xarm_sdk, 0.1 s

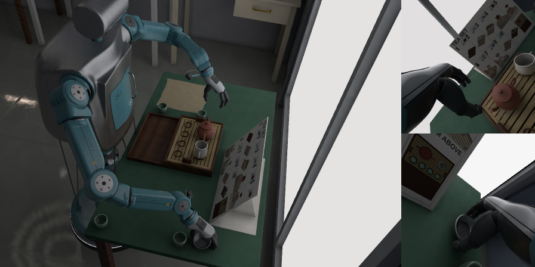R 564 -362 23, 0 0 -100, 97 -25 0, 67, tips 15 4 125, 21 86 126, 4 85 125. L 478 222 219, 0 0 -100, -97 25 0, 62, tips 15 -8 124, 21 -85 126, 4 -85 125. Base. Camera 602 -1047 1280, -9 70 -71, 97 21 8
right.set_servo_cartesian([564.4, -362.3, 22.6, -180.0, 0.1, 75.4])
right.set_gripper_position(591)
right.move_thumb(15.0, 3.8, 124.8)
right.move_index(21.2, 86.3, 125.6)
right.move_middle(3.9, 84.9, 125.2)
left.set_servo_cartesian([478.2, 221.6, 218.9, 180.0, -0.1, -104.8])
left.set_gripper_position(547)
left.move_thumb(15.1, -8.4, 124.2)
left.move_index(20.9, -85.0, 125.5)
left.move_middle(4.2, -85.5, 125.1)
base.move(0.0, 0.0, 0.0)

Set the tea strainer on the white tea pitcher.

right.set_servo_cartesian([564.4, -362.4, 22.7, -180.0, 0.1, 75.4])
right.set_gripper_position(532)
right.move_thumb(15.0, 6.2, 124.8)
right.move_index(21.2, 82.2, 125.6)
right.move_middle(3.9, 79.9, 125.2)
left.move_thumb(15.2, -8.6, 124.3)
left.move_index(20.8, -85.0, 125.5)
